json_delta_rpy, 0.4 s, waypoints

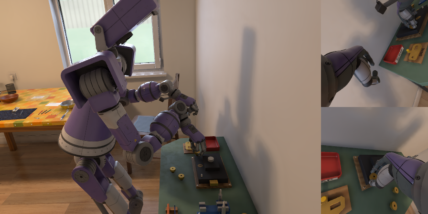R 406 -26 60, 0 0 -100, 69 -73 0, 19, tips 15 30 124, 24 64 125, 6 64 125, -10 40 65. L 418 238 125, 34 4 -94, -77 59 -25, 9, tips 17 -30 106, 18 -64 107, 6 -44 74, -10 -40 66. Base. Camera 266 -961 686, -2 92 -38, 100 -1 -6

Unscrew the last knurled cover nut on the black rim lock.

{"right": {"position": {"x": 0.5, "y": -0.4, "z": 0.6}, "rotation": {"roll": -0.1, "pitch": 0.0, "yaw": 28.0}, "grip": 0.03, "thumb": {"thumb_x": 2.0, "thumb_y": 18.1, "thumb_z": -6.1}, "index": {"index_x": -1.7, "index_y": -9.8, "index_z": -3.1}, "middle": {"middle_x": -0.3, "middle_y": -9.9, "middle_z": -4.3}, "ring": {"ring_x": 0.0, "ring_y": -0.1, "ring_z": -4.1}}, "left": {"position": {"x": -0.2, "y": 0.0, "z": 0.2}, "thumb": {"thumb_x": 0.0, "thumb_y": 0.2, "thumb_z": 0.1}, "index": {"index_x": -0.1, "index_y": -0.1, "index_z": 0.0}, "middle": {"middle_x": -0.1, "middle_y": -0.1, "middle_z": -0.3}, "ring": {"ring_x": 0.0, "ring_y": 0.1, "ring_z": 0.1}}}
